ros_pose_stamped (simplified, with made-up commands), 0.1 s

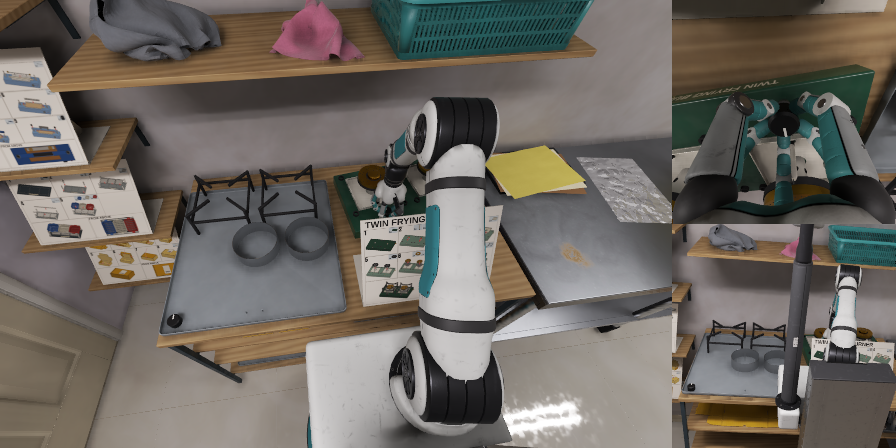R 631 -93 97, 0 0 -100, 83 56 0, 29, tips 0 -23 146, 23 -8 146, 13 18 146, -13 18 146, -22 -7 145. Base. Camera 16 176 896, 59 -8 -81, -14 -99 0
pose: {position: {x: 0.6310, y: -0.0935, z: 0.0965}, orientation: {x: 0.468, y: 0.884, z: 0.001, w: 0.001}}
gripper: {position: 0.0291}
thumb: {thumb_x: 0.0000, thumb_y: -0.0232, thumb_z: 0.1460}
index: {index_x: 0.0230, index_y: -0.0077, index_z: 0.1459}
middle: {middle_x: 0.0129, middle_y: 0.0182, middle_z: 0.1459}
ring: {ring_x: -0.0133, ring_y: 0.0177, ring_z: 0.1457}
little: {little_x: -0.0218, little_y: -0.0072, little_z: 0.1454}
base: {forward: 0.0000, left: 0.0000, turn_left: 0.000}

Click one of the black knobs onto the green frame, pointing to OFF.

pose: {position: {x: 0.6300, y: -0.0928, z: 0.0936}, orientation: {x: 0.468, y: 0.884, z: 0.001, w: 0.001}}
gripper: {position: 0.0146}
thumb: {thumb_x: -0.0010, thumb_y: -0.0022, thumb_z: 0.1339}
index: {index_x: -0.0059, index_y: -0.0004, index_z: 0.1279}
middle: {middle_x: -0.0059, middle_y: -0.0058, middle_z: 0.1259}
ring: {ring_x: 0.0066, ring_y: -0.0034, ring_z: 0.1287}
little: {little_x: 0.0013, little_y: -0.0012, little_z: 0.1323}
